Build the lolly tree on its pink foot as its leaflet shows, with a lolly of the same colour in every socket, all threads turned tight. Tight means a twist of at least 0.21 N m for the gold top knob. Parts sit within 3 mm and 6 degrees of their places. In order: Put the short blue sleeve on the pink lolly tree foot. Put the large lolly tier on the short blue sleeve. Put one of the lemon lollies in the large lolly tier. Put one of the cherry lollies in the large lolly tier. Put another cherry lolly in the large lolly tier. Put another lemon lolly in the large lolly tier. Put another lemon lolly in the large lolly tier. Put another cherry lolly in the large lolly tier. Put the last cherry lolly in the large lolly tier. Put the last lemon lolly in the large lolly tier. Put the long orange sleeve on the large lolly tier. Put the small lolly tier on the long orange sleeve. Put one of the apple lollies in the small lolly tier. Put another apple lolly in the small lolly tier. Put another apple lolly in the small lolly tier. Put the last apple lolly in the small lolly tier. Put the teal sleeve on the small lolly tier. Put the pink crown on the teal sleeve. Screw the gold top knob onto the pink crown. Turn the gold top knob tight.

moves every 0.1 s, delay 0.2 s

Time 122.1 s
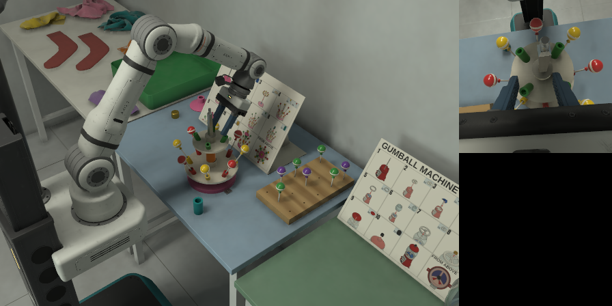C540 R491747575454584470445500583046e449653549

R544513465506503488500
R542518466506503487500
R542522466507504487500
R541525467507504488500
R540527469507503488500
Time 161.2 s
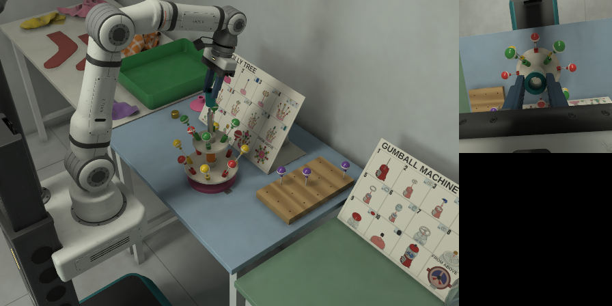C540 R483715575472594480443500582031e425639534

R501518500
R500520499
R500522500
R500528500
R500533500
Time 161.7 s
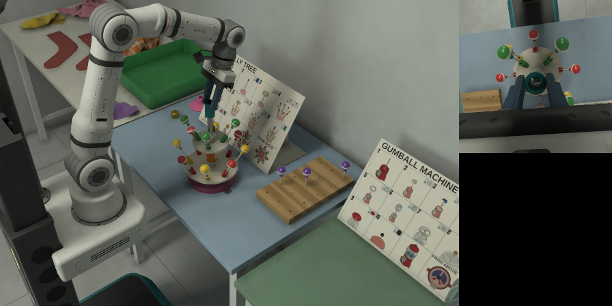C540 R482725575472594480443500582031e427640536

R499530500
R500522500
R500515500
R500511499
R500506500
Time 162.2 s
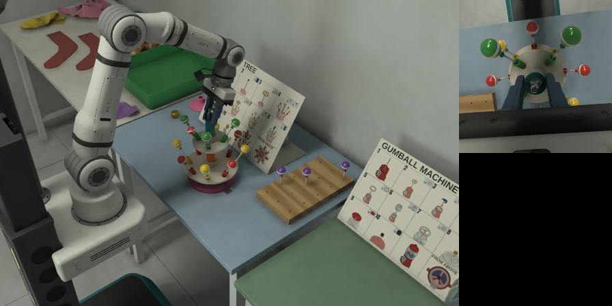C540 R482741575472594480443500582031e432642540

hold
hold
R500500500500500500521
R500499500
R500498500
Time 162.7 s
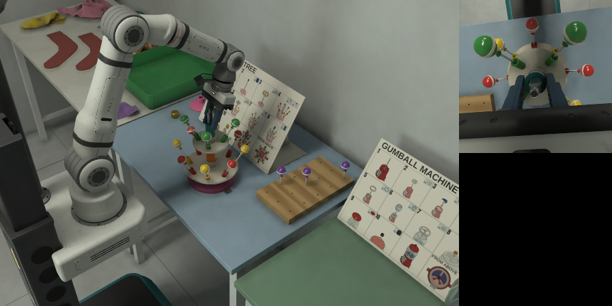C540 R482743575472594480443500582031e432642540

hold
hold
hold
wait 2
R503489502
R506477505500499500497
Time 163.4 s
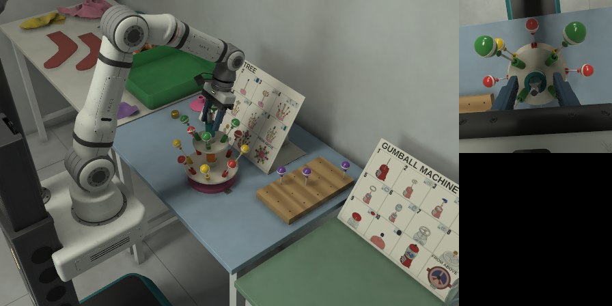C540 R482743575472594480443500582052e432642540

R508465506501496500500
R508459508503493500500
R502463520505485499500
R496472535506478498500
R492483548506475498500
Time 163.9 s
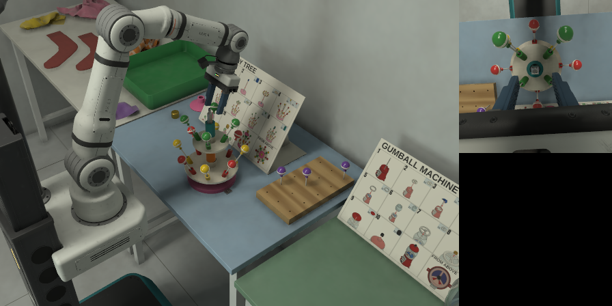C540 R486727578474595481436498577049e430641538

R490493555506474498500
R489498558506475498500
R489500559505475498500
R489500559504476498500
R489501559504476498500
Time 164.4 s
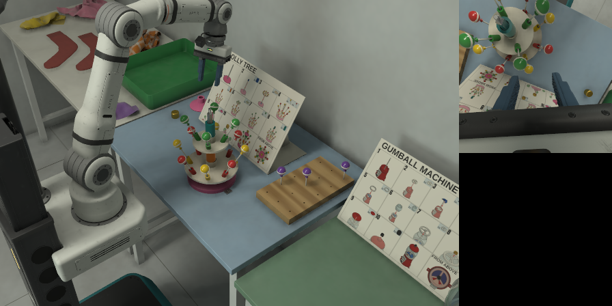C540 R481720606487597482408495539049e428643547

R489502559504476497500
R490504558503475497500
R490509558502474497500
R490515557501473497500
R491523553500473497500
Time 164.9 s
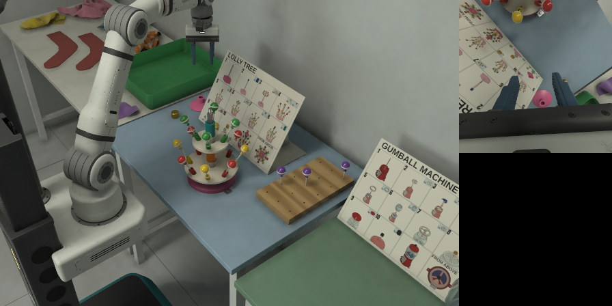C540 R475722641501599484401499488049e429654570

R492530548500473496500
R493538543499473496500
R494543539499473496500
R495549534498474496500
R496552529497475496500
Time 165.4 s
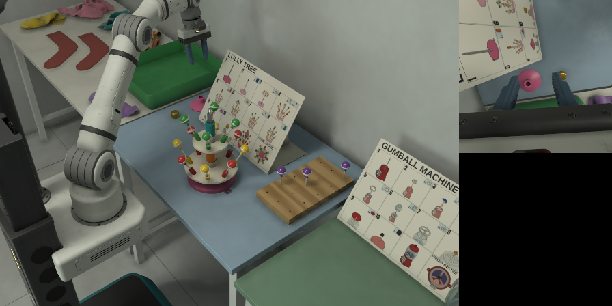C540 R471737665514598485417504445049e428667586

R497554526496475496500
R497554525496476496500
R497550524496478496500
R497544521496481497500
R498534515497486498500
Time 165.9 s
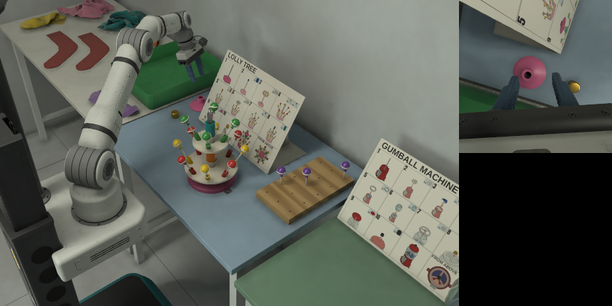C540 R468765681527596488451503413049e426685600

R499522510498490498500
R500510504
hold
R501500500
hold
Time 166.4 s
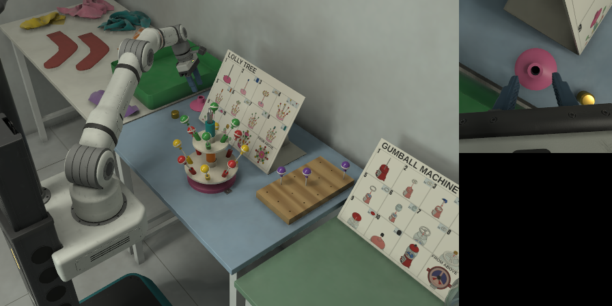C540 R468778687532594489469500405049e424697607

hold
R502508499
R504517498
R505523497
R505523498
R504521498
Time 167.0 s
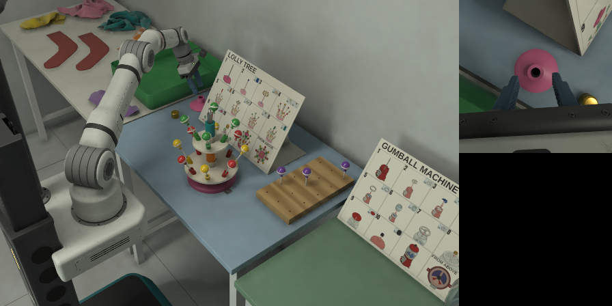C540 R469781686532594489469500405049e425699607

R503518499500500500471
R502512499
hold
R501500499
hold
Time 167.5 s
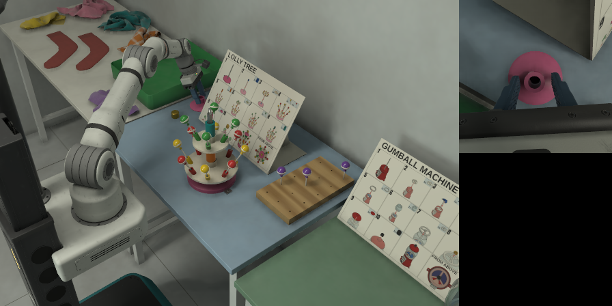C540 R471792685532594489469500405042e426704608

R500500500
hold
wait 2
R499488500
R498474498
R492460491
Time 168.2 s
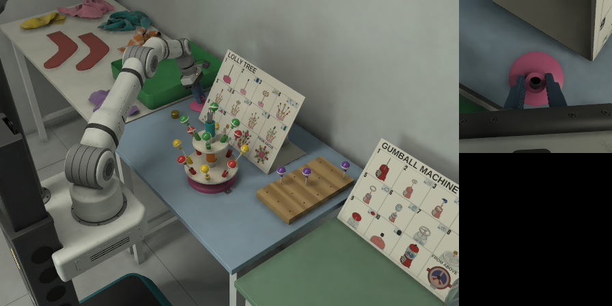C540 R471792685532594489469500405029e427704608

R486454484500499500500
R483450475
R484452466
R492455459
R501459454499499500500
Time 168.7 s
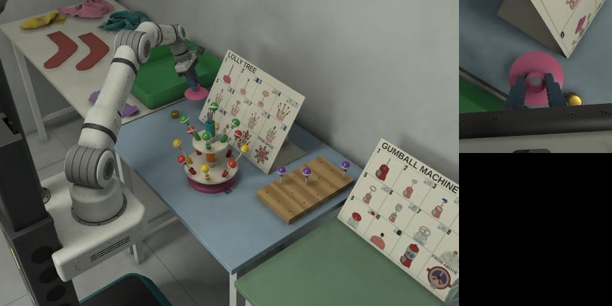C540 R466771679533594490470501405029e423684600

R508463450
R512465448
R514467448
R516468448499499501500
R517468448
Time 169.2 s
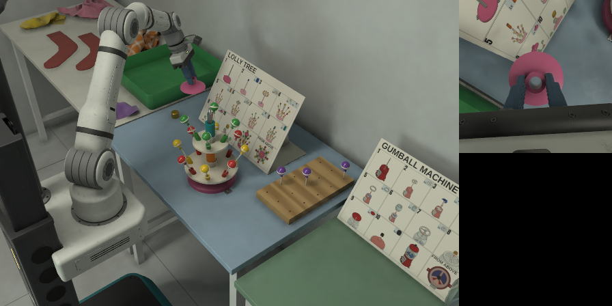C540 R466750654533594491471501404029e420658578

R517468448
R517468448500499500500
R517468448
R516468448
R516469449499500499500
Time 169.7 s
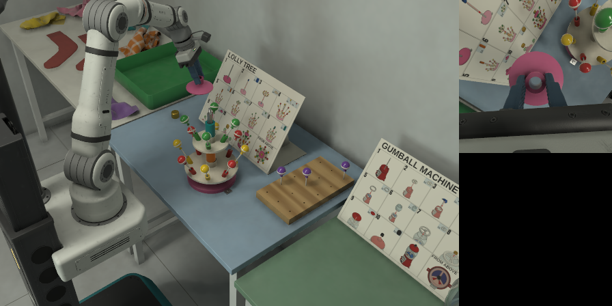C540 R474732626532594491473500404029e417642553

R515471452
R514474457499499500500
R511480467
R508487478
R504493489
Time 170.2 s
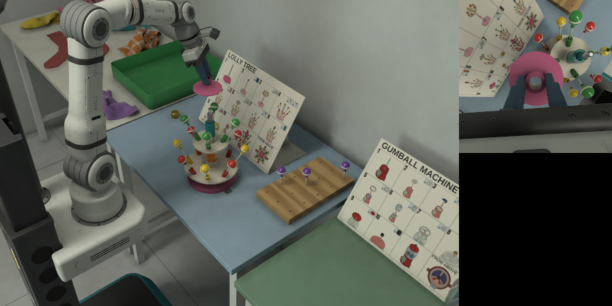C540 R482716600533594492474501403029e410636532

hold
hold
hold
R500500491
R499500480
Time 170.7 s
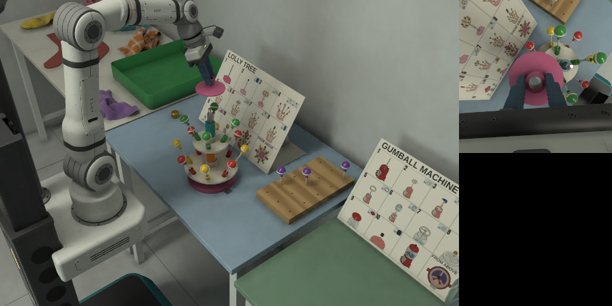C540 R484713594533594491474500403029e408635528

R498500471
R498501467
R499504469
R499507474
R499512485
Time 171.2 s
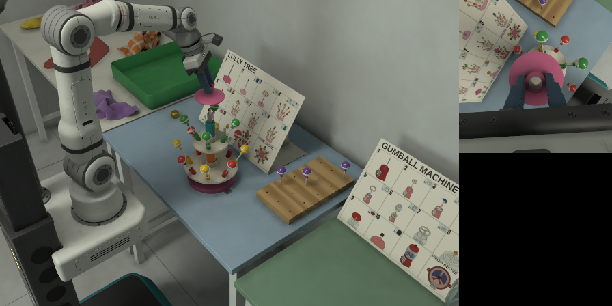C540 R483713581533594491474500403029e403634521

R500516494
R500516500
R500513500
R499507500
hold
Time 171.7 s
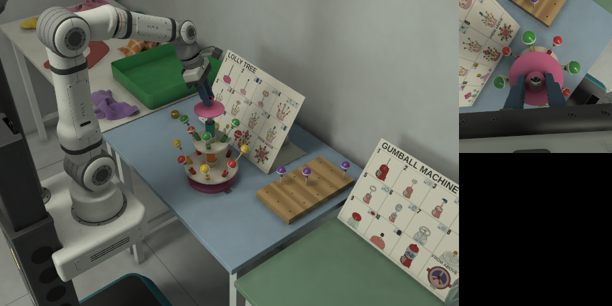C540 R483721575533594491474500403029e401634519

hold
hold
R500508500
R500516500
R500520500
R500520500
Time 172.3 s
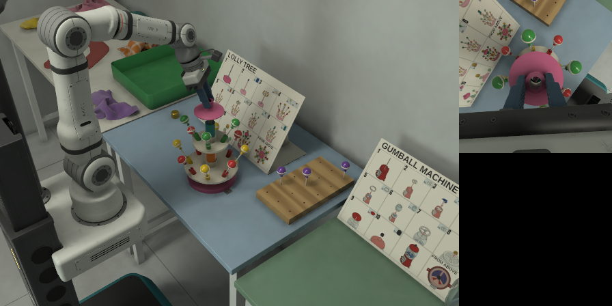C540 R483723575533594491474500403029e402634519

R500517500
R499512500
R499506499
R499502499
hold
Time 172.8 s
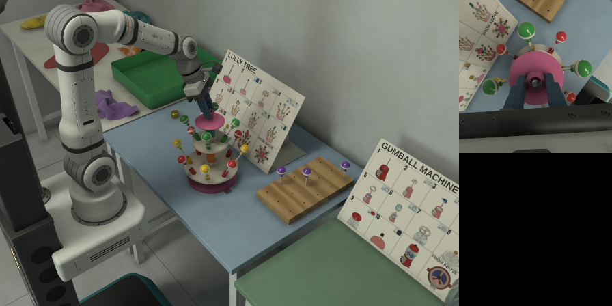C540 R483733575533594491474500403028e405634522

hold
R500500500500500500500
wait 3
R500500500500500500521
R499501500
hold
hold
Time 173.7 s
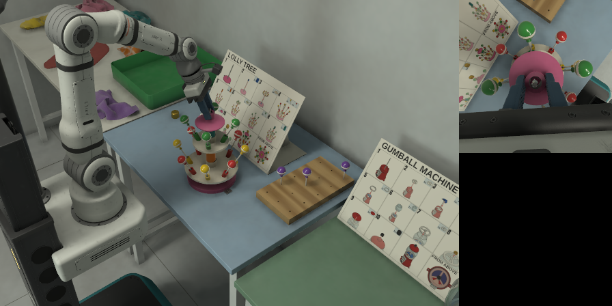C540 R483733575533594491474500403034e405634522

hold
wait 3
R496489501
R492480503500500501503
R486481513499498502500
R483490525499497503500
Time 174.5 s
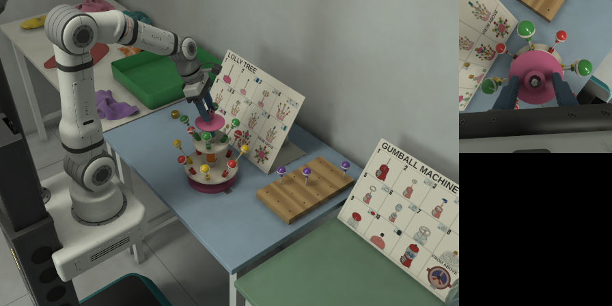C540 R483731575533594491474500403049e404634522

R481509537499495504500
R482525544499494505500
R482532547500493506500
R482533547500493506500
R482533546500493506500
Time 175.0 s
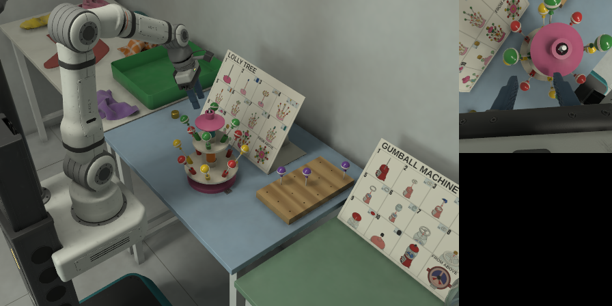C540 R474731590528596492481497402052e407635528

R482534547501493506500
R483534547501492506500
R482533547501492506500
R482533547501493505500
R482533548501493505500
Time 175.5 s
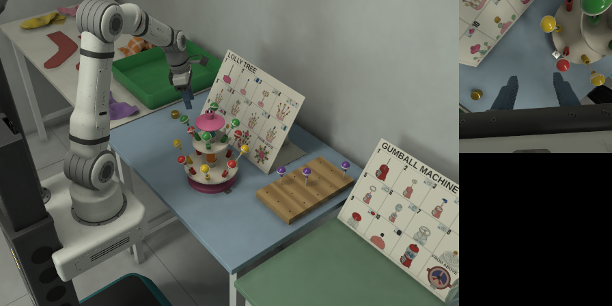C540 R464750616518598494495495400052e417641550

R482533548501492506500
R482533547501493506500
R483533547502493505500
R483532546502493505500
R484530543502493505500
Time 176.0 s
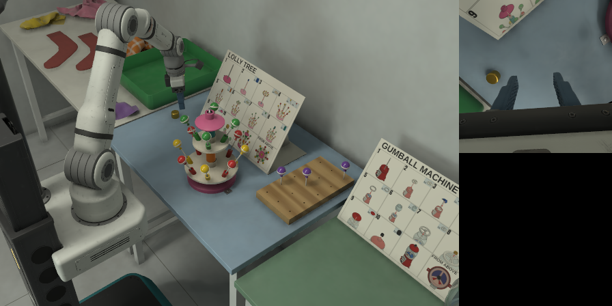C540 R454767642509600496509496401052e421654574

R486527538502494505500
R490520529502495503500
R493513520501497502500
R497506510
hold
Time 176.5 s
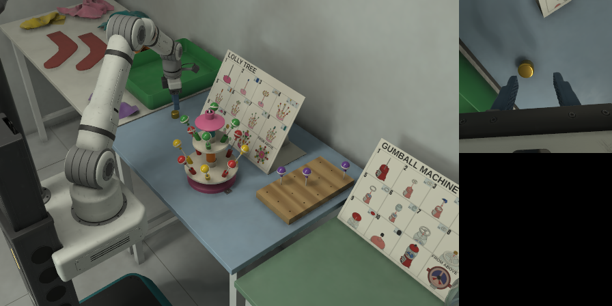C540 R446783663501600499521499402052e422670591

R500500500501500500500
hold
hold
R500507500
R499515500
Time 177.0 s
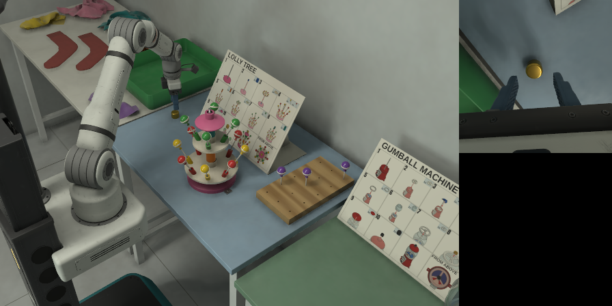C540 R445784666500600500522500402052e422673593

R499520500
R499521500
R499519500
R499517500500500500470
R499510500
